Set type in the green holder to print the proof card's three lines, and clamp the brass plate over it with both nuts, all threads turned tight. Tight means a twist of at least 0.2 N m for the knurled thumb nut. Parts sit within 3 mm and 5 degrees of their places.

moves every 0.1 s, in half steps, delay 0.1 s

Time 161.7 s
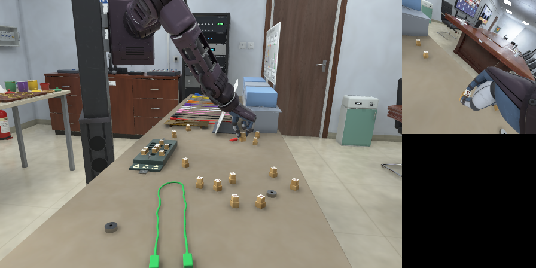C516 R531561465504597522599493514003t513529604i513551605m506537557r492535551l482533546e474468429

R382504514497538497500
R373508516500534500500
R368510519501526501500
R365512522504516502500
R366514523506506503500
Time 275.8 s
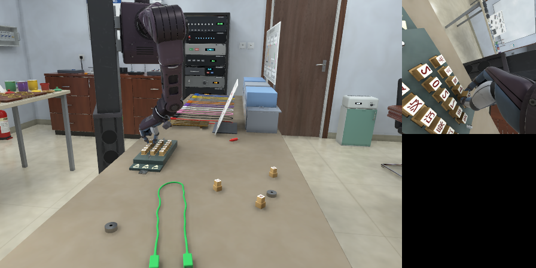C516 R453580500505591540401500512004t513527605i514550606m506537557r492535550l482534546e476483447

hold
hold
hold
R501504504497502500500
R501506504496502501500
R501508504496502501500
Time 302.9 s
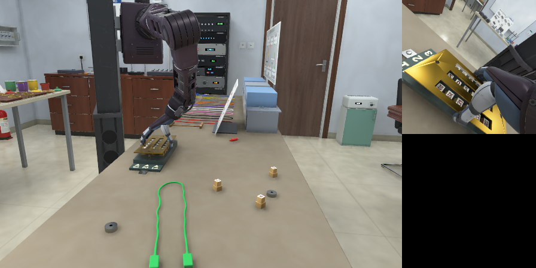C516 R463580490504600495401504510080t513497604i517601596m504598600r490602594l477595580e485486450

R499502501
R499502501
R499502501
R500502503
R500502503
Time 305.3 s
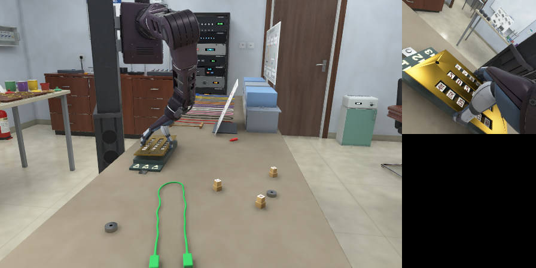C516 R463581490505600496401506512080t513498604i517601596m503598600r490602594l477595580e485486450

R500502503
R500502503
hold
hold
hold
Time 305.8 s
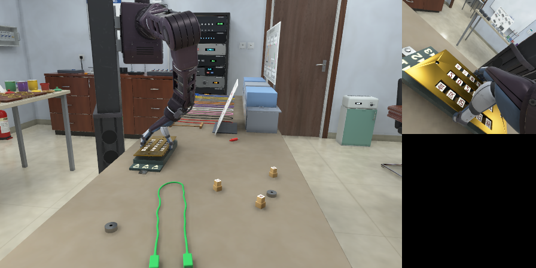C516 R462582490505600496401505512080t513498604i517601596m503598600r490602594l477595580e485486451

R501500501
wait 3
R501502501t500508501i500495502m500496501
Rt500502500i500499500m500499500
Rt500498500i500502499m500501499r500502499l500501499
Rt499496499i500504497m500503498r500504497l500503497
Rt500493498i500507495m500506496r500507495l499506494
Rt500483493i500504497m500506496r500504498
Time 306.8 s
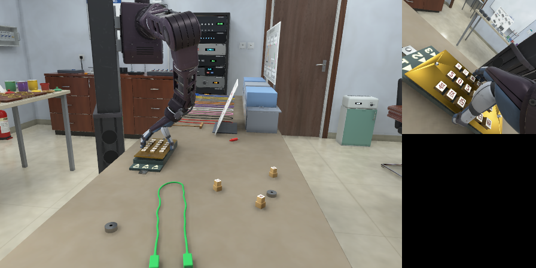C516 R463582490505600496401505512080t513495603i518603595m503601598r490604593l477596579e486487451

Rt499483493i500500501m500504497r500500501l499504496
Rt499486493i500498502r500498502
Rt500492495
hold
hold
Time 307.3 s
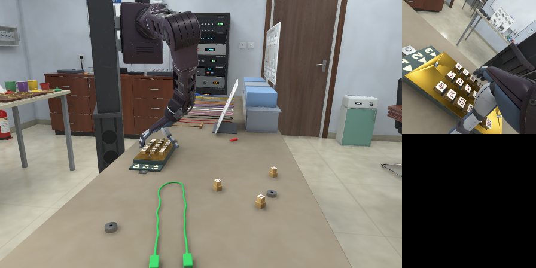C516 R463582490505600496401506512080t512473593i518605594m503605595r490606592l475602574e486487451

Rm500499500
Rt500499499
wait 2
R500480503
R502462496500500497500
R506450465498500486500
R510454428493502471500
R513466393489500461500
R511482373489496459500e392414486
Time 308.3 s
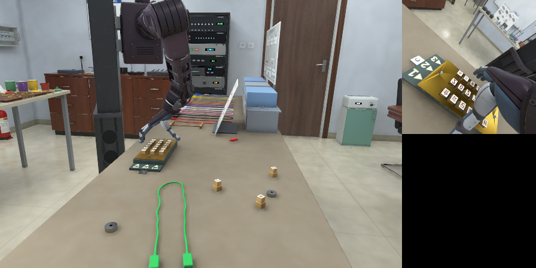C516 R464575484514599494402514512080t512473593i518605594m503605595r490606592l475602574e475477446

R511492362489490459500e404424496
R508496359489486461500e421438503
R504496357490480466500e446450506
R500498358493476471500e473464506
R494498355494468479500e504480504
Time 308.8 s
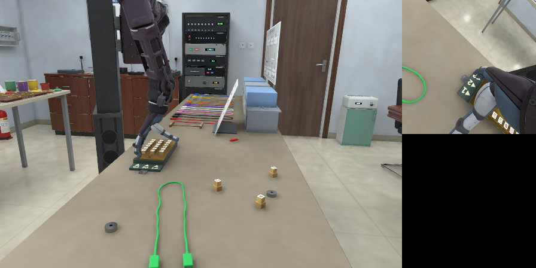C516 R467572451545589489411545502080t512473593i518605594m503605595r490606592l475602574e454460445

R492498355494462484500
R486498358493456495500
R483498361493454507500
R478498368492452521500
R474500374490452531500
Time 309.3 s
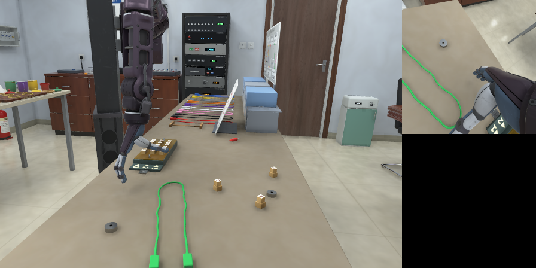C516 R464571417555584502420553473080t512473593i518605594m503605595r490606592l475602574e464459446

R470504391490458539500
R472506408487466542500
R475506428487476539500
R478506441486482535500
R483508453486486529500
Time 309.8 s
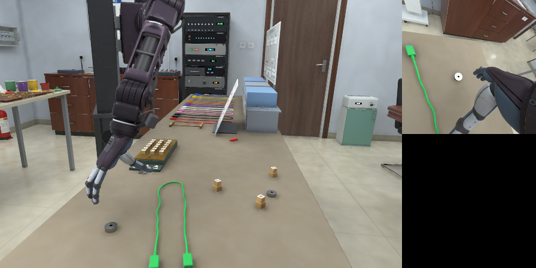C516 R457572392526596510422527444080t512473593i518605594m503605595r490606592l475602574e476474446

R486508458486488526500
R490504463488490525500
R491500470489494521500
R496506481492496515500
R499512496
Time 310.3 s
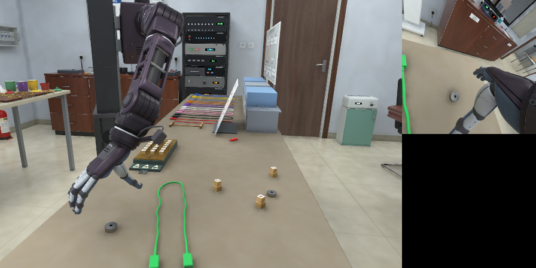C516 R453573381504600502424504435080t512473593i518605594m503605595r490606592l475602574e474483447

R501512501
hold
hold
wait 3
R501496504
R503496506
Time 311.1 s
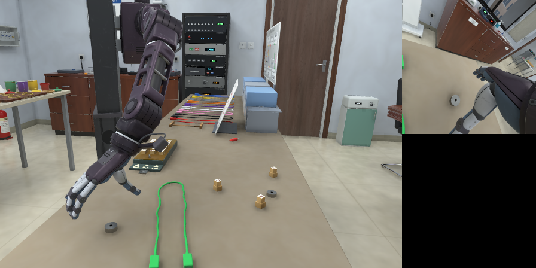C516 R453575380500600501425501434080t512473593i518605594m503605595r490606592l475602574e474487447

hold
hold
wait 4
Ri500499501m500499501
Rt500503503i498496503m500483504r500493503l500499501
Rt503508506i497490507m500453498r499464506l501484512
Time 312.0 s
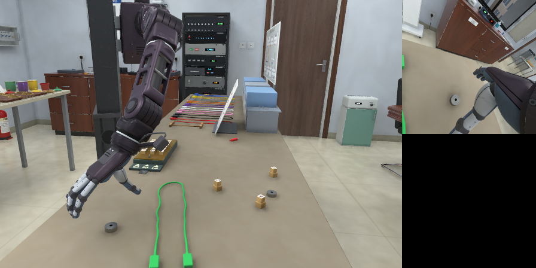C516 R453575380500600501425501434080t512473593i517605594m503605595r490606592l475602574e474486447

Rt501513509i496486509m501440480r501435486l504449511
Rt500513508i497487507m502450468r502438466l507434489
Rt501509505r503463459l506448466
Rt499505502m501492486l503478465
Rm500498494
